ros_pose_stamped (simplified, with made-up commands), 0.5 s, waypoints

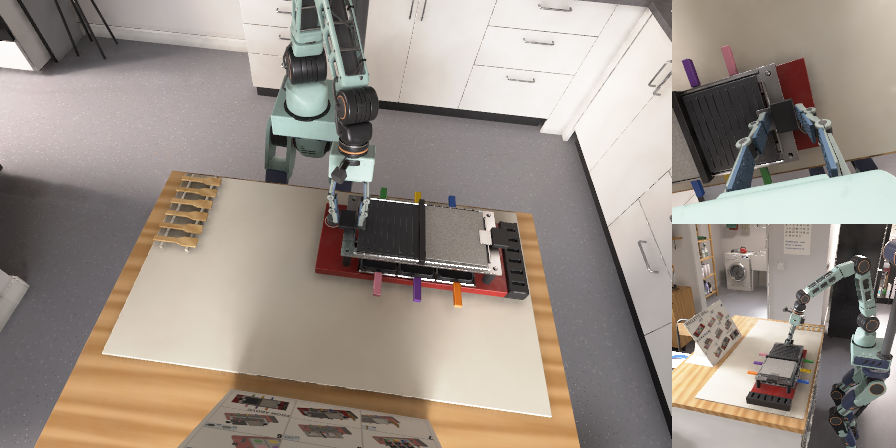R 481 178 133, 23 2 -97, 1 -100 -2, 52. Base. Camera 1040 193 892, -57 -4 -82, -13 99 4
pose: {position: {x: 0.4814, y: 0.1778, z: 0.1332}, orientation: {x: -0.993, y: -0.002, z: -0.117, w: 0.010}}
gripper: {position: 0.0523}
base: {forward: 0.0000, left: 0.0000, turn_left: 0.000}

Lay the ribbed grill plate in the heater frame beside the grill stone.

pose: {position: {x: 0.4811, y: 0.1743, z: 0.1440}, orientation: {x: -0.993, y: -0.005, z: -0.115, w: 0.010}}
gripper: {position: 0.0520}
